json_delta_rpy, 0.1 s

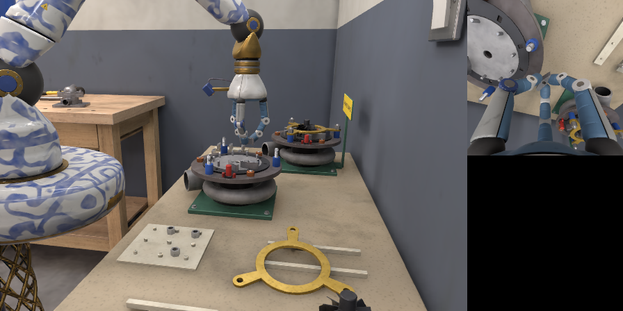R 463 250 118, 2 -4 -100, 21 98 -4, 9, tips 0 -14 147, 11 7 145, -10 6 145. Base. Camera 580 -574 317, -17 94 -28, 98 18 1

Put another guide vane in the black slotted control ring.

{"arm": {"position": {"x": 6.6, "y": -19.5, "z": 3.4}, "rotation": {"roll": -0.5, "pitch": 0.5, "yaw": 10.0}, "grip": 0.00}}
